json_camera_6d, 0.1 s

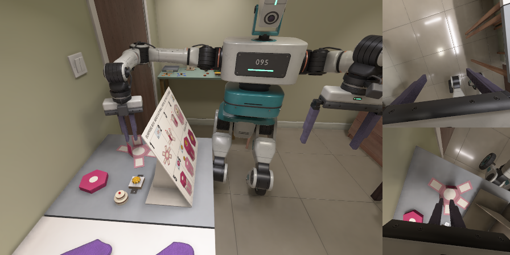R -240 39 724, 1 84 55, 98 -12 16, 20. L 420 42 550, 1 84 55, -98 -11 18, 128. Base. Camera 512, -1 -84 -55
{"right": {"position": [-0.240, 0.039, 0.724], "rotation": [-0.202, -0.533, 0.821, 0.979, -0.118, 0.164], "gripper": 0.020}, "left": {"position": [0.420, 0.042, 0.550], "rotation": [-0.215, 0.538, -0.815, -0.977, -0.111, 0.185], "gripper": 0.128}, "base": [0.000, 0.000, 0.000]}

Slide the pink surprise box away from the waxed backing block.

{"right": {"position": [-0.237, 0.038, 0.727], "rotation": [-0.038, -0.546, 0.837, 0.999, -0.028, 0.027], "gripper": 0.020}, "left": {"position": [0.420, 0.042, 0.550], "rotation": [-0.215, 0.537, -0.815, -0.977, -0.111, 0.185], "gripper": 0.128}, "base": [0.000, 0.000, 0.000]}
